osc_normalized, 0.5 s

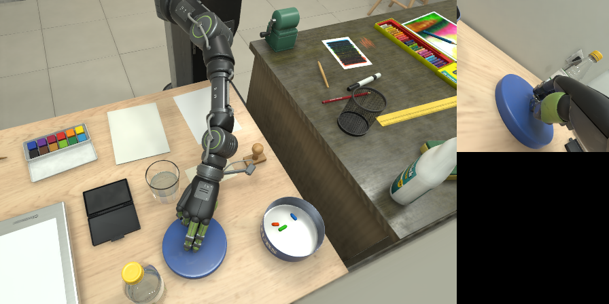R 726 -312 21, 24 -31 -92, 72 -57 38, 21, tips 21 62 104, 25 99 110, 6 100 114, -12 47 55, -25 46 51. Camera 941 -386 688, -49 29 -82, 41 91 8

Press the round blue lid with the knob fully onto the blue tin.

[0.006, 0.001, -0.005, 0.000, 0.000, 0.000, 1.00, 0.033, 0.132, -0.099, 0.007, -0.068, 0.018, 0.000, -0.045, 0.000, 0.000, 0.000, 0.000, 0.000, 0.000, 0.000]
